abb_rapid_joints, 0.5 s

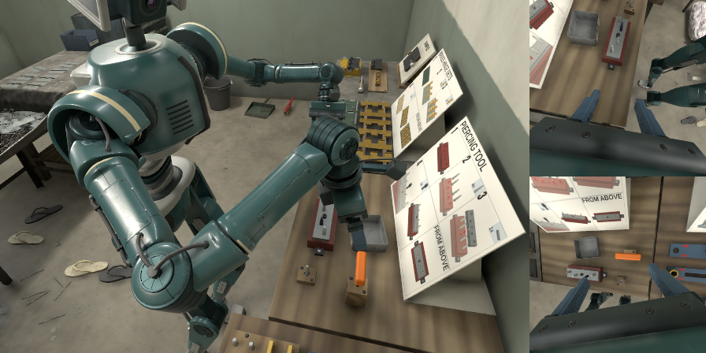R joints 69 41 -53 100 -106 96 35, 521 -176 1080, 23 22 -95, 27 -95 -15, 104. L joints 25 57 -23 104 94 -86 117, 420 260 970, 1 -57 -82, -100 -1 -1, 62. Torso joints 462. Base. Camera 498 -650 1548, -23 75 -62, 97 25 -6
T_ROB_R: MoveAbsJ [68.7,41.1,-53.1,99.6,-105.7,95.8,35.1], vmax, fine, tool0;
T_ROB_R: g_MoveTo 104.0;
T_ROB_L: MoveAbsJ [25.3,57.3,-23.2,103.8,93.6,-85.7,117.4], vmax, fine, tool0;
T_ROB_L: g_MoveTo 61.9;
Set_torso [461.6];
Set_base [0.0,0.0,0.0];

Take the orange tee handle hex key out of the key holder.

T_ROB_R: MoveAbsJ [69.3,28.1,-63.5,76.0,-112.4,100.4,41.2], vmax, fine, tool0;
T_ROB_L: MoveAbsJ [25.2,57.4,-23.1,104.1,93.6,-85.6,117.5], vmax, fine, tool0;
